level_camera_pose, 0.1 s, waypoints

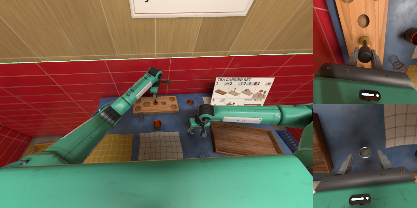R 248 653 281, -1 100 0, -100 -1 -4, 66. L -8 615 546, 1 100 0, -19 1 -98, 33. Base. Camera 750, 0 80 60, 100 0 0
R562663320499600500400499496066 L498654387501600500481501402033 B500500500

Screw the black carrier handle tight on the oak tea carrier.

R562663320500600500400500496066 L498654387500600501426501433023 B500501500
